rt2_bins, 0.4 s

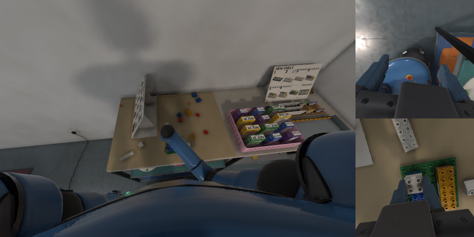R 440 13 911, 26 -1 -97, -1 -100 0, 30. L 121 452 601, 0 0 -100, 98 -18 0, 94. Base. Camera 100 -8 1681, 54 -6 -84, -11 -99 0

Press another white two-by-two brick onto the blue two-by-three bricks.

0 127 128 125 128 128 128 202 128 128 128 128 128 128 0 128 128 128
